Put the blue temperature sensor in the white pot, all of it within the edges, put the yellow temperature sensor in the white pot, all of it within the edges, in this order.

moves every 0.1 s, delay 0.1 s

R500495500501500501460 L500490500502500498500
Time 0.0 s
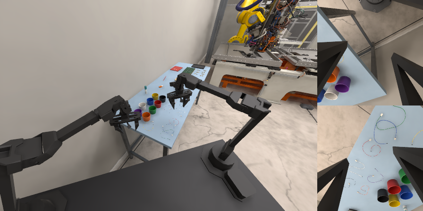C539 R536612382501600499404501472066 L460623343499600499404498473066

R497500501501501501460
R493510502500502501463
R485524503499505501500
R476539504499508501500
R469551505499511501500
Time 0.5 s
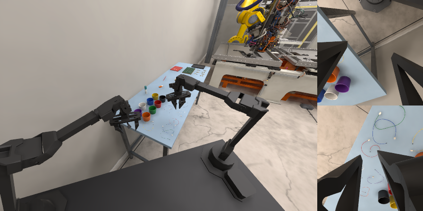C539 R535615383501600499403500475024 L460623343499600499404498473066

R465561507500513502500
R463566507500514502500
R462568507500514502500
R463562507500513503500
R464551508501512503500
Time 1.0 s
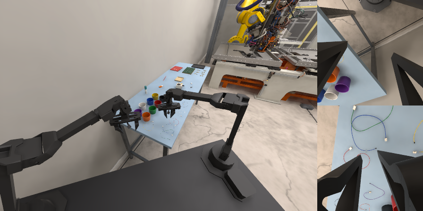C539 R520642386499600497400499495024 L460623343499600499404498473066

R471537508501509503500
R478524507501506503500
R485511506501504503500
hold
R492497503
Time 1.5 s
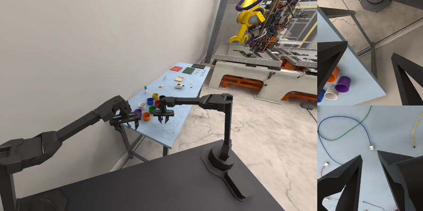C539 R513657388498600497400498506024 L460623343499600499404498473066

hold
R494495502502500502494
R496499502
R498505502501499501500
R500512501
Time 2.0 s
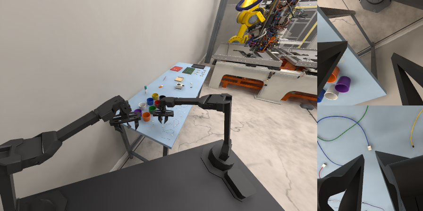C539 R512657388497600498400497507018 L460623343499600499404498473066

R501517501
R500517502
R500515503
R500512504
R500508503
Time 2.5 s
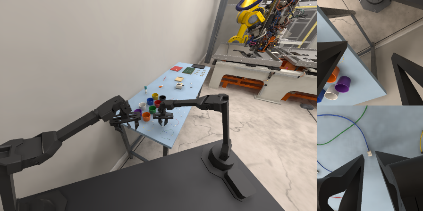C539 R512663388498600497400498506018 L460623343499600499404498473066

R500504503
hold
hold
hold
R499500502501500501496
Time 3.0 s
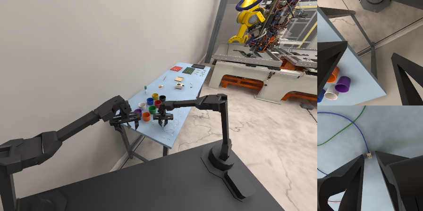C539 R512666388498600497400498506018 L460623343499600499404498473066

R499502502501500501482
hold
hold
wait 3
R494489496500503501500
R489478488500506501500
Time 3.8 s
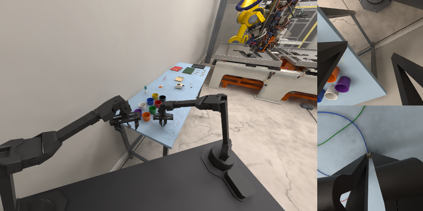C539 R512666389497600498400498506005 L460623343499600499404498473066

R485465474498509499500
R481454462496508497500
R485443454494503495500
R492439451491498493500
R502436451489491492500
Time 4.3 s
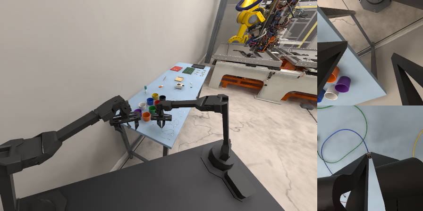C539 R509659378504600491401505516005 L460623343499600499404498473066

R510434453487488492500
R515432459488491492500
R518431467491500492500
R520434485500519492500
R522438502510538493500
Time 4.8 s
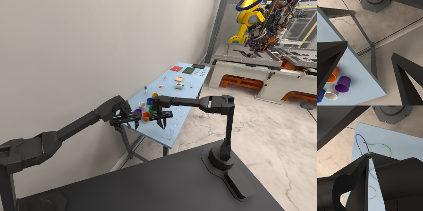C539 R513638360522594475403523504005 L460623343499600499404498473066

R521445518517553494500
R520451528520560496500
R519456533521563498500
R518458534521564500500
R517458533520564502500
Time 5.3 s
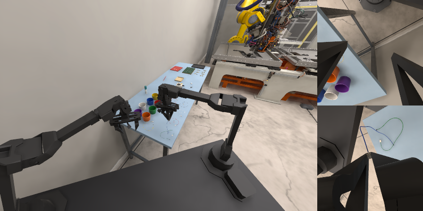C539 R521621365518596478433528569005 L460623343499600499404498473066

R516458532518564504500
R515461529516560505500
R514465526513553506500
R512470520510540506500
R509475514508527506500
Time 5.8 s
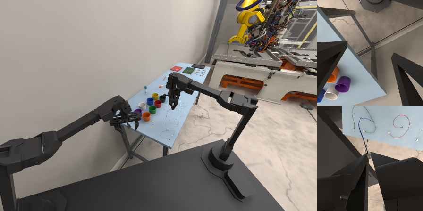C539 R528610377505599490514509599005 L460623343499600499404498473066

R506480508506515505500
hold
hold
R501487501503501503500
hold
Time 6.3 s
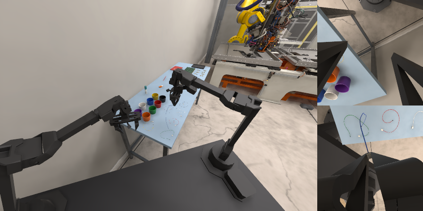C539 R530607380501600494537505593005 L460623343499600499404498473066

hold
hold
hold
hold
hold
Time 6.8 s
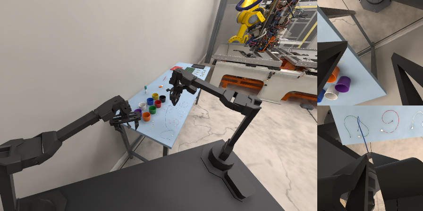C539 R530607380501600494537505593005 L460623343499600499404498473066

hold
hold
hold
hold
hold
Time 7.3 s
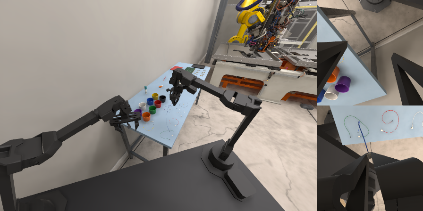C539 R530607380501600494537505593005 L460623343499600499404498473066

hold
hold
hold
hold
hold
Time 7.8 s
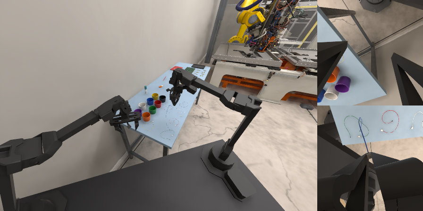C539 R530607380501600494537505593005 L460623343499600499404498473066

hold
hold
hold
hold
hold
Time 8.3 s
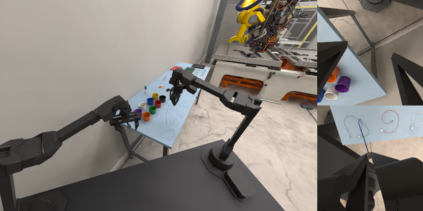C539 R530607380501600494537505593005 L460623343499600499404498473066

hold
R495492507504500504500
R488495514505500506500
R479494524508499509500
R472493532511499512500
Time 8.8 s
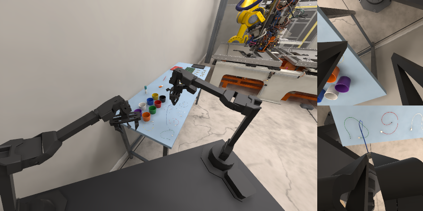C539 R529606381499600496537504593005 L460623343499600499404498473066

R463489541515499516500
R455486549519499520500
R448484557522498524500
R443484563524498526500
R441485568526498527500
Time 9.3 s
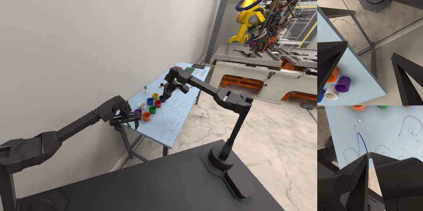C539 R514605397479597514535494593005 L460623343499600499404498473066

R441487570526499527500
R441488571527499527500
R443489569527499526500
R447490566527499525500
R452490561525499523500
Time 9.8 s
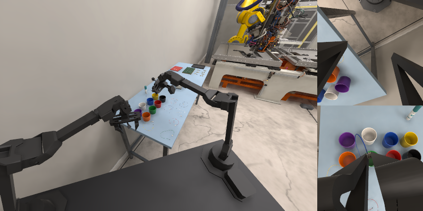C539 R491604423449575542538476589005 L460623343499600499404498473066

R459489555523500520500
R466487549520501518500
R474486539516501515500
R481485529513501512500
R488485519510500508500
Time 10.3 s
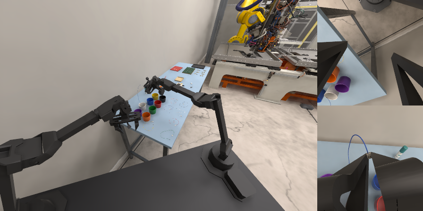C539 R474605444434546559545462581005 L460623343499600499404498473066

R493485512507500506500
R497485507
hold
R501484504503501503500
hold
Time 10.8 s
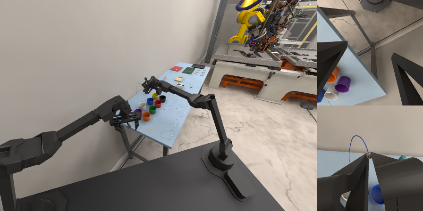C539 R471605448431539561547459578005 L460623343499600499404498473066

hold
hold
hold
hold
hold
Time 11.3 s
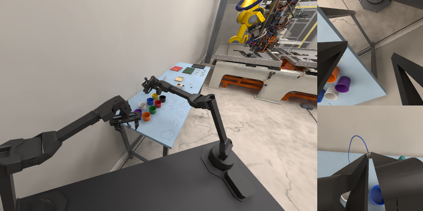C539 R471605449431538562547459578005 L460623343499600499404498473066

hold
hold
hold
hold
hold
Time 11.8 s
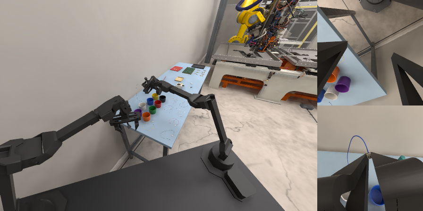C539 R471605449431538562547459578005 L460623343499600499404498473066

hold
hold
hold
hold
hold
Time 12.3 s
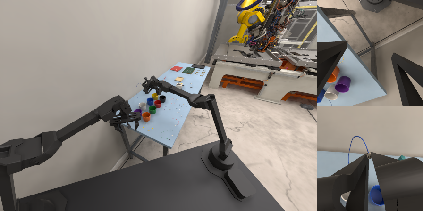C539 R471605449431538562547459578005 L460623343499600499404498473066

hold
hold
hold
hold
hold
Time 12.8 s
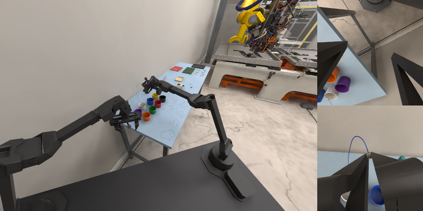C539 R471605449431538562547459578005 L460623343499600499404498473066

hold
hold
R503485499
R506486495
R509496494
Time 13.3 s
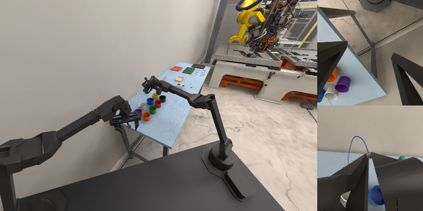C539 R471605449431538562547459578005 L460623343499600499404499473066

R511502493504500502500
R513502493510497497500
R514504495515494489500
R510499495522489478500
R504494494527484470500
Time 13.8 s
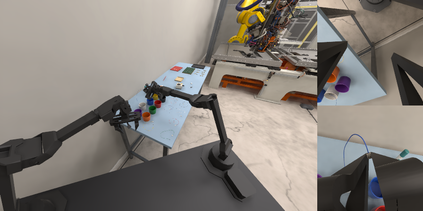C539 R474618447433542561538449577005 L460623343499600499404499473066

R499494491530479463500
R495497488530476460500
R493498488529474460500
R493501489528473460500
R495500492527471461500
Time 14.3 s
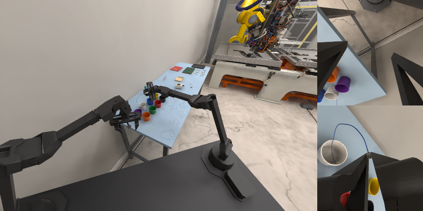C539 R474623443440554559478418552005 L460623343499600499404499473066

R496498493527470462500
R497497494526468464500
R497497493526468465500
R497497493525466466500
R497497493525465467500
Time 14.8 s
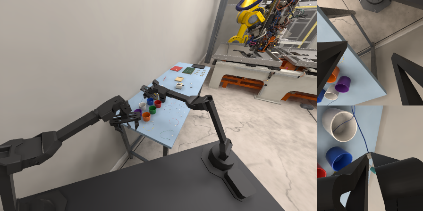C539 R473627440448565555422437500005 L460623343499600499404499473066

R497498493525464468500
R498498494525463469500
R498497495524462470500
R498496497524462471500
R498497498523461472500
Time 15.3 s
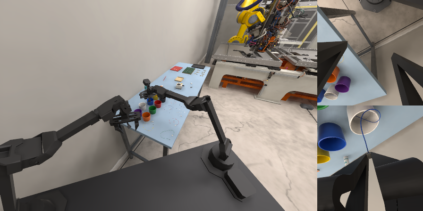C539 R474631438452571551420488441005 L460623343499600499404499473066

R498498500523460473500
R497499502522459474500
R496500505522459475500
R495499508523458477500
R493498509524458478500
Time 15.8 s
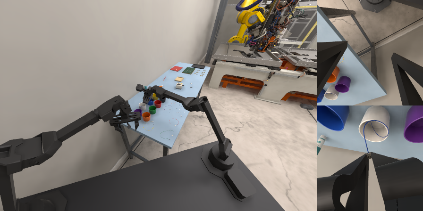C539 R473634437454576546466533412005 L460623343499600499404499473066

R490495508525458480500
R488493507527458482500
R486493504529459482500
R485493502530459483500
R485494499532460481500
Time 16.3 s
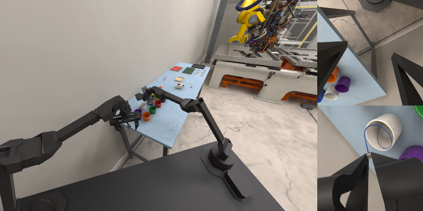C539 R469638439451576543541564435005 L460623343499600499404499473066

R486497495532461479500
R489506493532462476500
R493517493530463473500
R497521498529463471500
R500520504527464470500
